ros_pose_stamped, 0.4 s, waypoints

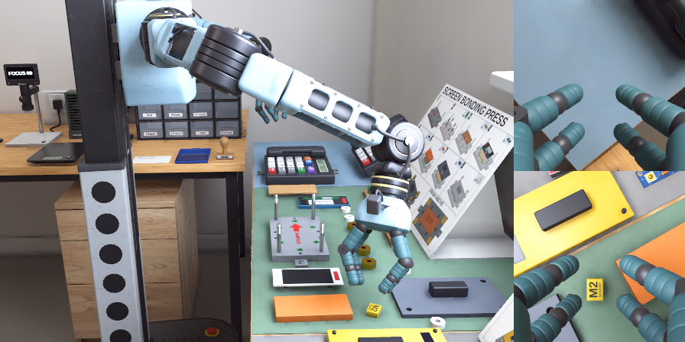R 376 -640 63, -27 -38 -89, -83 56 1, 31, tips 19 -23 131, 19 24 131, -19 23 131, -19 -23 131. L 375 285 111, 21 -23 -95, -74 -68 0, 25, tips 19 20 131, 19 -21 131, -19 -21 131, -19 20 131. Base. Camera 110 -1344 501, 12 94 -33, 99 -13 -2
right_pose: {position: {x: 0.3757, y: -0.6403, z: 0.0631}, orientation: {x: 0.454, y: -0.858, z: 0.106, w: 0.214}}
right_gripper: {position: 0.0308}
right_thumb: {thumb_x: 0.0186, thumb_y: -0.0234, thumb_z: 0.1310}
right_index: {index_x: 0.0186, index_y: 0.0236, index_z: 0.1309}
right_middle: {middle_x: -0.0186, middle_y: 0.0226, middle_z: 0.1306}
right_ring: {ring_x: -0.0186, ring_y: -0.0232, ring_z: 0.1310}
left_pose: {position: {x: 0.3746, y: 0.2853, z: 0.1115}, orientation: {x: 0.904, y: -0.398, z: 0.142, w: 0.062}}
left_gripper: {position: 0.0248}
left_thumb: {thumb_x: 0.0186, thumb_y: 0.0204, thumb_z: 0.1309}
left_index: {index_x: 0.0186, index_y: -0.0206, index_z: 0.1311}
left_middle: {middle_x: -0.0186, middle_y: -0.0205, middle_z: 0.1314}
left_ring: {ring_x: -0.0186, ring_y: 0.0204, ring_z: 0.1309}
base: {forward: 0.0000, left: 0.0000, turn_left: 0.000}

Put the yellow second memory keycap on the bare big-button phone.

right_pose: {position: {x: 0.3758, y: -0.6481, z: 0.0271}, orientation: {x: 0.450, y: -0.860, z: 0.112, w: 0.213}}
right_thumb: {thumb_x: 0.0186, thumb_y: -0.0231, thumb_z: 0.1310}
right_index: {index_x: 0.0186, index_y: 0.0221, index_z: 0.1304}
right_middle: {middle_x: -0.0186, middle_y: 0.0213, middle_z: 0.1302}
right_ring: {ring_x: -0.0186, ring_y: -0.0218, ring_z: 0.1305}
left_pose: {position: {x: 0.3744, y: 0.2855, z: 0.1115}, orientation: {x: 0.904, y: -0.398, z: 0.143, w: 0.063}}
left_thumb: {thumb_x: 0.0186, thumb_y: 0.0205, thumb_z: 0.1317}
left_index: {index_x: 0.0186, index_y: -0.0207, index_z: 0.1311}
left_middle: {middle_x: -0.0186, middle_y: -0.0201, middle_z: 0.1307}
left_ring: {ring_x: -0.0186, ring_y: 0.0207, ring_z: 0.1310}
